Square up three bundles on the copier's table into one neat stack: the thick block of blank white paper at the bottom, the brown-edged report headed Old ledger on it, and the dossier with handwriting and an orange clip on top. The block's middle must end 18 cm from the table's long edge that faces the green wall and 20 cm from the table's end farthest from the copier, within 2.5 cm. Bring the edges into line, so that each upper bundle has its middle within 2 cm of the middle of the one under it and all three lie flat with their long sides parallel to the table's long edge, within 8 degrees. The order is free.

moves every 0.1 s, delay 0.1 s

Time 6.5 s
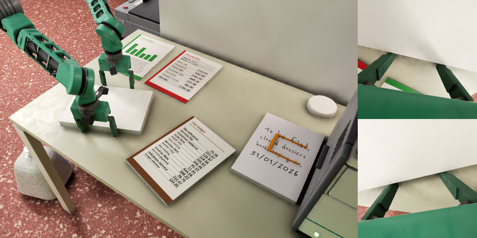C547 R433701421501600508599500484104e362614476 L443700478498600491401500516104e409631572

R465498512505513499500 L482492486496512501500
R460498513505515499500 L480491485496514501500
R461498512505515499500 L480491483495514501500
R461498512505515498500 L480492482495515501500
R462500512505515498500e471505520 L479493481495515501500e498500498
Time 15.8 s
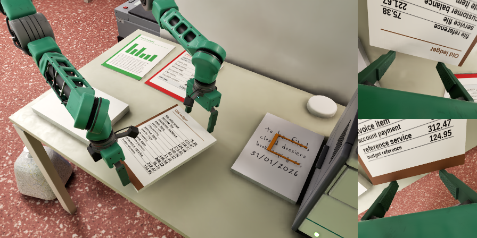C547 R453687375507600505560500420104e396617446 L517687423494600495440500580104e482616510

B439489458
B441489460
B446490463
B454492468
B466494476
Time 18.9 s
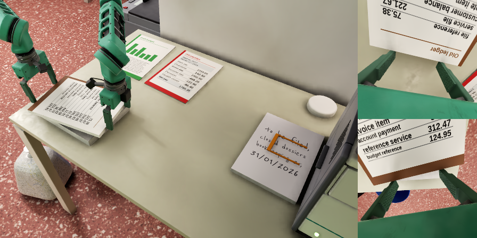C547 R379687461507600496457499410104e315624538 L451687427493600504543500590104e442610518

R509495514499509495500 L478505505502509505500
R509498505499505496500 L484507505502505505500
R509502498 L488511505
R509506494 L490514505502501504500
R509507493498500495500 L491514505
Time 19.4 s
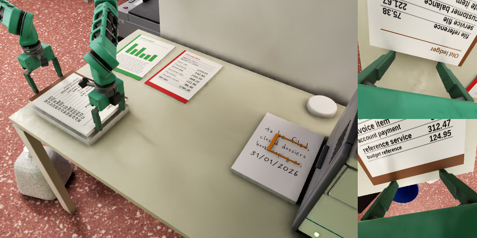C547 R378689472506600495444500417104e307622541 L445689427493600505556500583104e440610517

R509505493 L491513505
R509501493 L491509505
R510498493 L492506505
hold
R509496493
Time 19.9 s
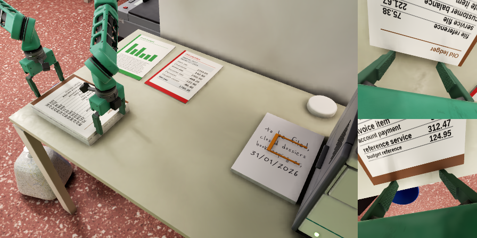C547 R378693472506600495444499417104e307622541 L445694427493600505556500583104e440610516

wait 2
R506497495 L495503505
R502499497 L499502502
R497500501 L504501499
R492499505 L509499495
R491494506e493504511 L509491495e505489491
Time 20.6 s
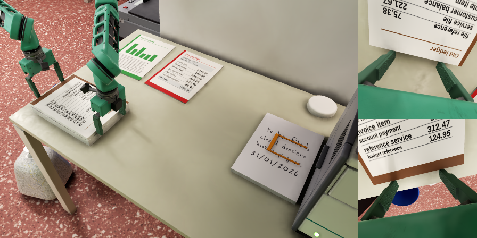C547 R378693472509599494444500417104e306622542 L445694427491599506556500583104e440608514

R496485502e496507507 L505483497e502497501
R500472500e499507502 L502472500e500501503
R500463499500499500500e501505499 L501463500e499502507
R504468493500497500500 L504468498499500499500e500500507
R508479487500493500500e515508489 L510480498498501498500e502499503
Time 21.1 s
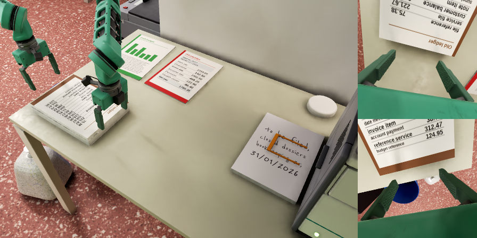C547 R376683473511599493445500417104e304624546 L448683425490599506556500583104e442606514

R517491474500487501500 L520491495497502496500e504498502
R525497461500481501500 L530498493496503493500e506501501
R531498451500476500500 L537499491495503491500
R532499447500473500500 L539500490494503491500
R533500446500472500500 L541500489493503491500
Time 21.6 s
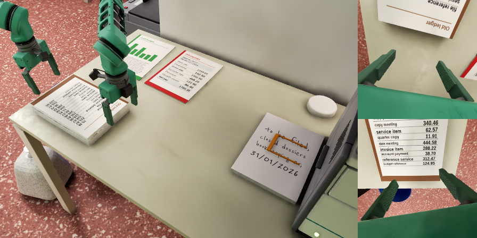C547 R386677457512599497469500405104e319630532 L459678422500600500559500581104e444606515

R534499446499472500500 L541500489493504491500
R534499445499472500500 L541499490493504491500
R534499446499473500500 L540499490493503491500
R533500446499473499500 L540499489492503491500
R533500446499472499500 L540499489492504491500
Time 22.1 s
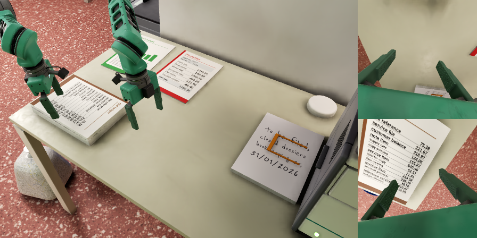C547 R403677429512599503519501402104e342631503 L481677417515598487564500577104e448607516

R532500447499473500500 L539499490493503491500
R531500449499474500500 L537499490493503491500
R528500454499476500500 L534499490493503493500
R523500462499480499500 L527499493494503494500
R516502475499487499500 L519499496496501496500
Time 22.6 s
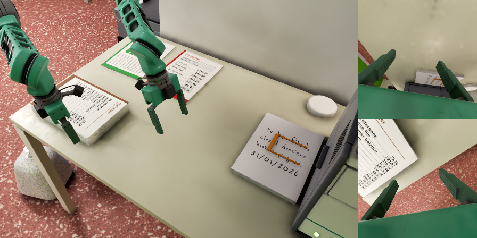C547 R419676401509599508562501422104e360617475 L501677411528592473569500573104e453608518

R508501487499494500500 L509500498498501498500
R502503497500498500500 L503500499
R501502499
hold
hold
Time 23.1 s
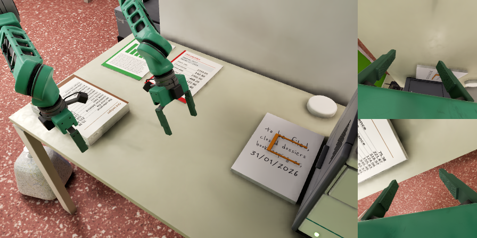C547 R424677394509599509572500431104e365610467 L506676410531590469570500571104e455608518

L500500500
hold
B503501501
B512503505
B524506511
R503498498 B537510517
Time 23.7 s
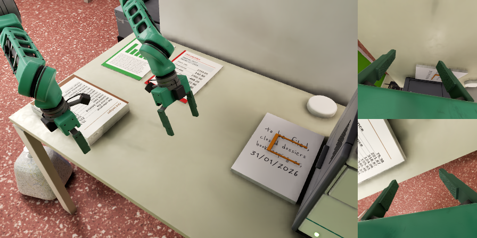C547 R427677393509599509572500431104e367610465 L509677409531590470569500572104e456608517

B547514522
B555516526
B559517528
B560517528
B558516526
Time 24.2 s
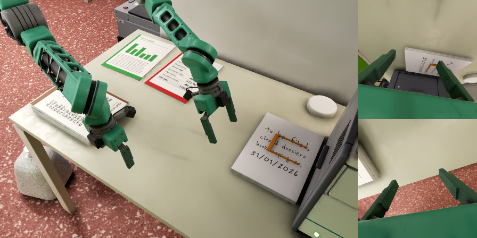C547 R463677378508599510578500438104e394610447 L543677402534590472562500578104e478608506

B551514523
B541512519
B530509514
B517505509
hold
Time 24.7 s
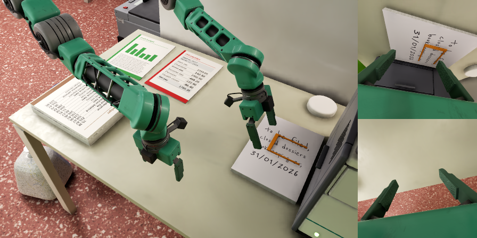C547 R494677368507599511583500444104e422610430 L572676398536590475557500582104e501608496

hold
hold
hold
hold
hold
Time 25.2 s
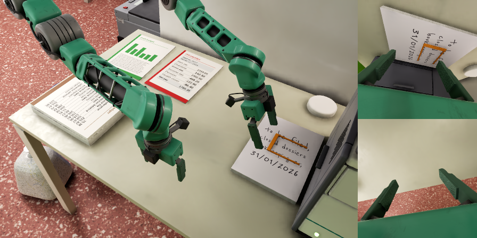C547 R494677368507599511583500444104e423610430 L572676398536590475556500583104e502608495

hold
L499502499
L497507499
L494517498
L494527498
L496535499
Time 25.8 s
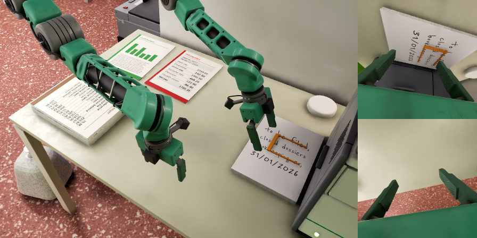C547 R494677368507599511583500444104e423610429 L571680398536590475556500583104e502608495

L499538499
L499534500
L500525499
L500514500
L497510502
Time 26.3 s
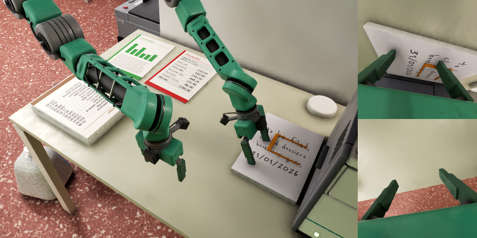C547 R494677368507599511583500444104e423610430 L570696397537590475556500583104e505601488

L491510504
L484510505
L471510507e479541523
L460510510
L453510511501501502500
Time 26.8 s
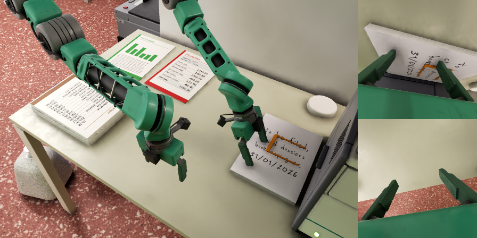C547 R494677368507599511583500444104e423610429 L566696396538589474556500583104e501608492

L450510510
L449510509
L449510510
L449510510
L449510510
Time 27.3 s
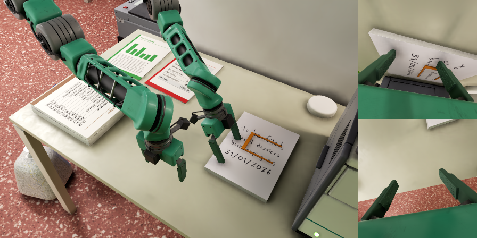C547 R494677368507599511583500444104e423610429 L544696399538589474556500583104e488622504

L449510510
L450510510
L450510510
L449510511
L450510511
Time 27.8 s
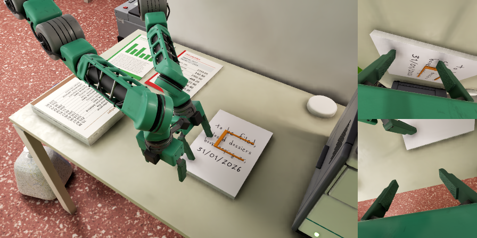C547 R494677368507599511583500444104e423610429 L520696402538589474556500583104e478628511

L452510511
L457510510
L464510509
L476510508
L486510507
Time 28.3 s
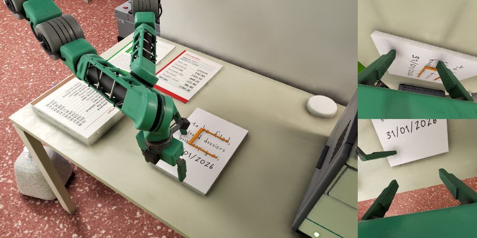C547 R494677368507599511583500444104e423610429 L499696405538589474556500583104e472630515

L492510507
hold
hold
hold
L495503506
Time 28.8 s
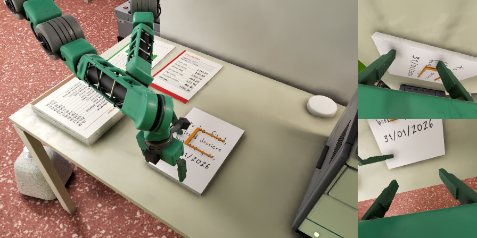C547 R494677368507599510583500444104e423610429 L497696405538589474557500582104e471630516

L495494506
L497472505
L500451501
L504453501500497501500
L508466506502493503500
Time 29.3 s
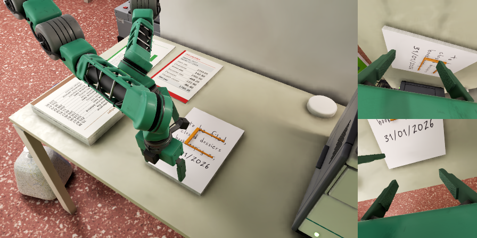C547 R494677368507599511583500444104e423610429 L496683406536590474557501582104e471630517

L517482515503485506500
L527493522504476508500
L534501529504469511500
R500501499 L538501531504464513500
L539501532502463514500
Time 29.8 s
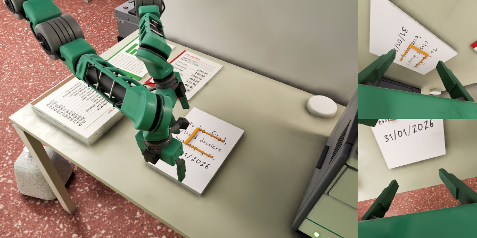C547 R494677368507599511583500444104e423610429 L508677417529595493520501598104e475627515

L539501530500463514500
L538502530498462513500
R500501500 L539501529497462513500
L539501527494463512500
R500501500500501500500 L539500525493464511500
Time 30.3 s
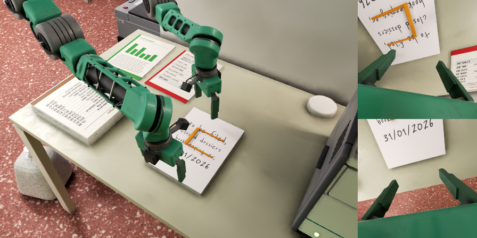C547 R494677368507599511583500444104e423610429 L529677432505600502452500588104e485626516

L533500522493469509500
R499501500 L527500517494475507500
L517501510496484504500
L509500505497492502500
L504499501499497500500
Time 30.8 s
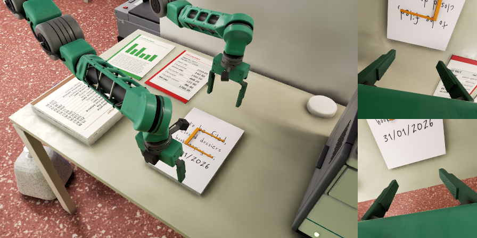C547 R494677368507599511582500443104e423610429 L543677441493599490419500558104e491628522

L501500500500499500500
L500500499
hold
R500501500
R500503500 L501503501
R501506501 L501507501
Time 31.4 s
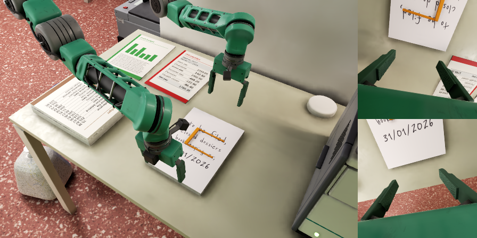C547 R494677368507599510582500443104e423610429 L544677441493599490418500557104e492629522

R502516502 L501516502
R502526502 L501526501
R501536502 L501536501
R501539500 L501539500
R500536500 L500535501
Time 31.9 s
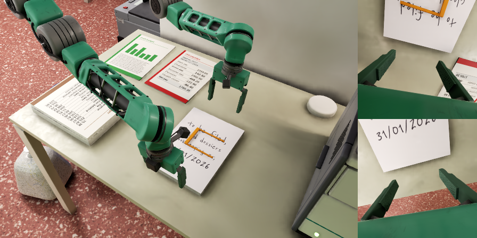C547 R494688369507599511582500443104e424611429 L544688442493599490418500557104e491630523

R500527500 L500527500
R501516500 L499517499
R502508502 L498508498
R505502507 L496502492
R508501512 L492500488
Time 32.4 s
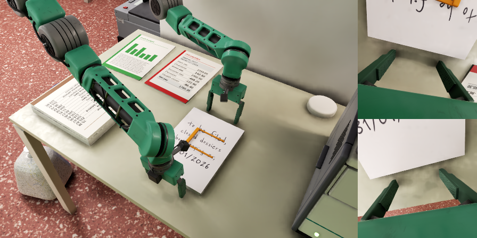C547 R495700369507599511582500443104e427609427 L544700442493599490418500557104e491631523

R509500513 L491499487
R508500511 L492498489
R506499509 L494498492
R506498509 L494496492
R506488509 L494487492
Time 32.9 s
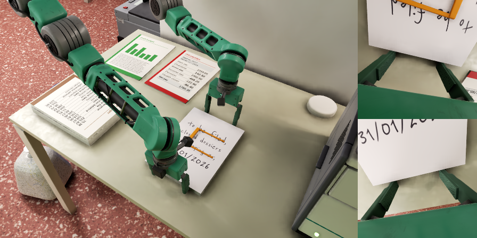C547 R497701372506599508583500444104e427611429 L542700438494599492417500556104e491630521

R506476509 L494475492
R508464507 L495461491
R508461507 L495457491
R507468508 L495464491
R506480508 L495477491
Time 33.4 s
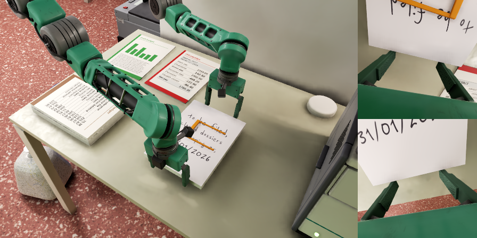C547 R497688372505600507583500444104e425613432 L542689438495600493417500556104e491629521

R506491509 L494488492
hold
hold
hold
B496499498
B487496491
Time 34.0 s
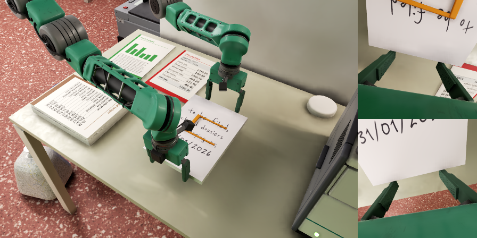C547 R497684372505600507583500444104e425612432 L542684438495600493417500556104e491628520

B475492482
B462489473
B452487466
B444485460
B441484458
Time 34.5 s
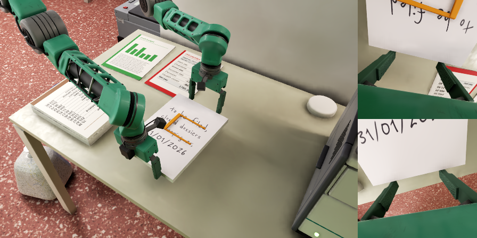C547 R473684376506600507578500438104e405612441 L523684438495600493422500562104e479628524

B441484458
B444485460
B450486464
B460489471
B472492479
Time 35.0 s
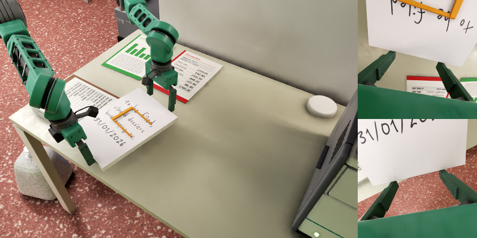C547 R425684389506600506568500426104e369612464 L484684443494600494432500574104e454628534

B485496489
L495494492
hold
hold
hold
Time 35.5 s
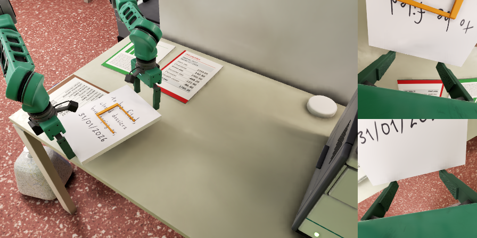C547 R414684394507600506565500424104e361612471 L475684445494600494435500576104e448629538

hold
hold
hold
R507498508 L492495494497501503500
R505498511503502497500 L492495493497503503500
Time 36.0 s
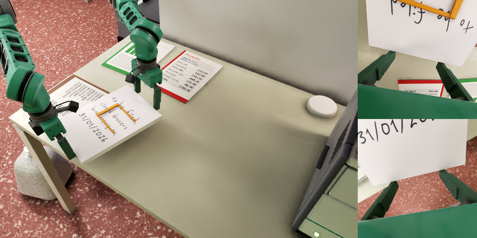C547 R414684394507600506565500424104e361612470 L475684445493600494435500576104e448629538

R499498517503506497500 L492495492497507504500
R492498524503510496500 L492496491497511504500
R486497533503514496500 L490496491497514504500
R482497539503517496500 L487497490498517504500
R482496541503518496500 L486496488498519504500
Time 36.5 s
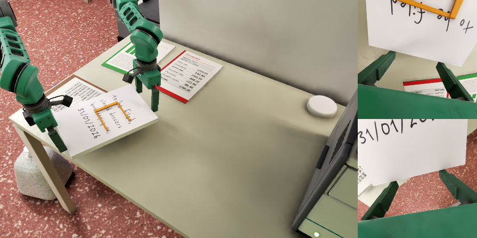C547 R406684403508600504551500414104e354620480 L475684444493600495449500586104e449628536

R483496541503519496500 L484497487498519504500
R484495541502519496500 L481498487498519504500
R486495542502519496500 L479499488498519505500
R488495542502519495500 L477498488499519505500
R489495541502519495500 L476498488499519505500
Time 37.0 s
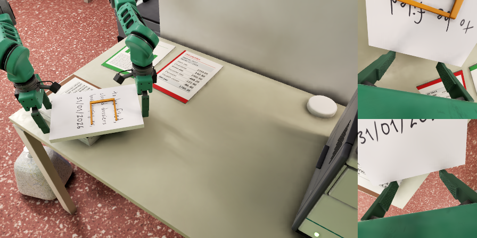C547 R393684423508600501520499402104e341631501 L471684439492600498480500598104e449625531

R491494539502519495500 L473499489499519505500
R493493540501519495500 L471500489499519505500
R495493539501519495500 L469500490500519505500
R496493538501519495500 L468500491500519506500
R498493536500519495500 L466501492500519506500
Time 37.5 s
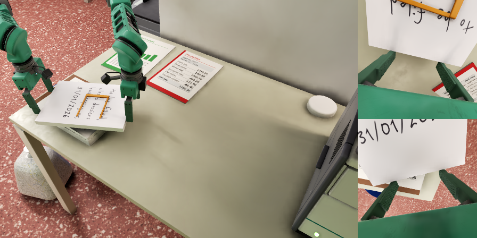C547 R384684445508600498486500401104e329634523 L463683434493600502514499599104e447621525

R499493536500519495500 L465501493500519506500
R500493534500519495500 L463502495501519505500
R502493531500518495500 L463502495501519505500
R504493526499516495500 L465502497501517505500
R505493520499513495500 L469503500502514506500
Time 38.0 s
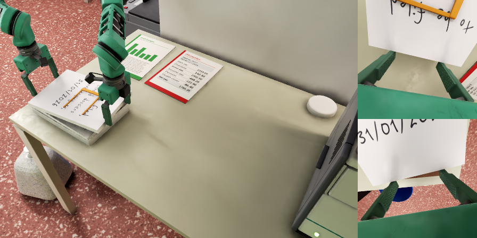C547 R380684465507600496454499411104e315631538 L451683429494600504546499589104e443618520

R507495511499509495500 L475504501502509505500
R509498502498505495500 L482506502501506505500
R509503497498502495500 L487510504
R509506494 L489514506502501505500
R509506492 L490514505
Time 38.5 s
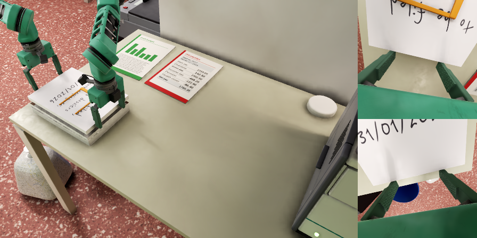C547 R379686472506600495444500417104e308629542 L445686428494600505556500583104e441617519

R509504492 L490512504
R509500492 L490509505
R509497493
R509496493 L490504506
hold
hold
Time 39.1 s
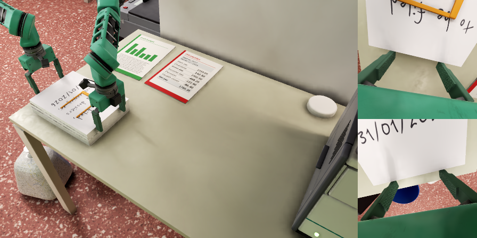C547 R379690472507600495444500417104e308629542 L445690427494600504556500583104e441617518

R506497494 L493503505
R503499496 L496502503
R498500500 L501502499
R492500504 L506501495
R491498505 L508497495
R495493503 L506491497
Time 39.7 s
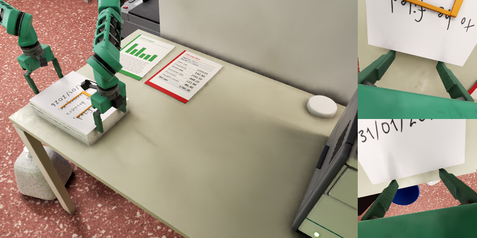C547 R378690472510599494444500417104e306628545 L446690426491599506556500583104e442615516

R499483501 L503482499
R499473501 L501472498
R496464502 L503464497
R492459504 L507459496
R489458507e498497506 L511457492
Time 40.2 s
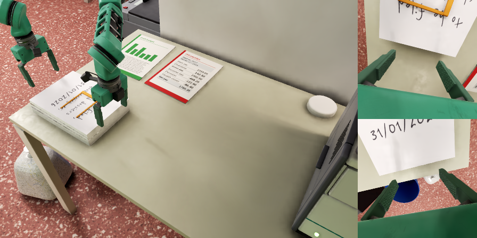C547 R376679474511599493444500417104e305626547 L448679425490599506556500583104e443613515

R487459509e498498507 L513459491
R486462509e498496507 L514462491
R487466509 L513465492
R491477506 L509476494
R495487504 L505487497
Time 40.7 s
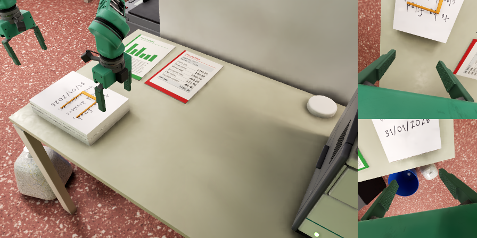C547 R369658478511599493444500417104e304623551 L455658421490599506556501583104e446605510

L502495499
hold
R500500500
hold
hold
hold
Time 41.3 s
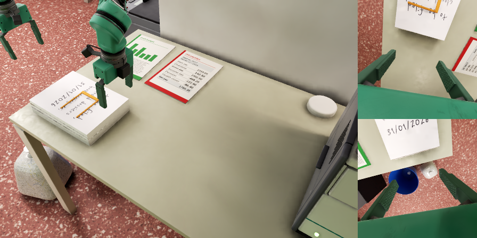C547 R368655479511599493444501417104e304622552 L456655420490599507556500583104e447603509

hold
hold
hold
hold
hold
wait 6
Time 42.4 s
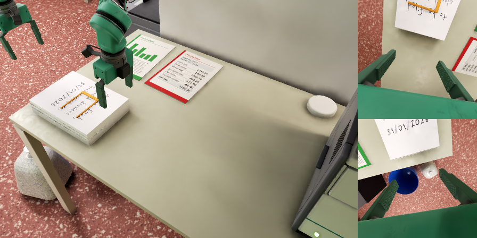C547 R368655479511599493444500417104e304622552 L456655420490599506556500583104e447603509

done
